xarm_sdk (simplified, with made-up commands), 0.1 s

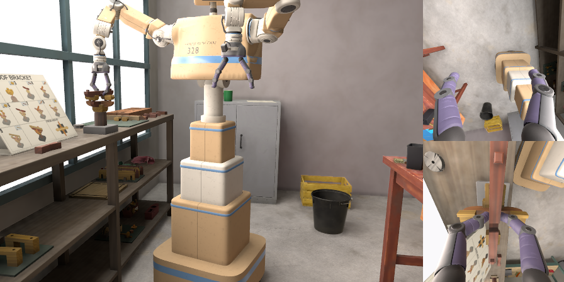R 290 -472 1013, 3 3 -100, -22 98 2, 12, tips 0 -13 145, 0 15 146. L 410 273 1066, 0 0 -100, 0 -100 0, 126, tips 0 75 146, 0 -74 147. Base. Camera 1616 779 1078, -89 -43 -17, -44 90 1
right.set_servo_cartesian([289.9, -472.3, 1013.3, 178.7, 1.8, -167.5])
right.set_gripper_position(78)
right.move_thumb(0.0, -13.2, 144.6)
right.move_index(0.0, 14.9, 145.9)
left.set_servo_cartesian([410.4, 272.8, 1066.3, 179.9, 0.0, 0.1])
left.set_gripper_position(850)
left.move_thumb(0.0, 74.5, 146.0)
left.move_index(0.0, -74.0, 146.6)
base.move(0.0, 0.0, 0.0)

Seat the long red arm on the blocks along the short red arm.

right.set_servo_cartesian([290.3, -472.3, 1013.4, 178.8, 1.8, -167.5])
right.set_gripper_position(0)
right.move_thumb(0.0, -5.2, 141.1)
right.move_index(0.0, 1.9, 139.9)
left.set_servo_cartesian([410.7, 272.9, 1066.1, 179.9, -0.1, 0.1])
base.move(-0.2, -0.2, 0.0)
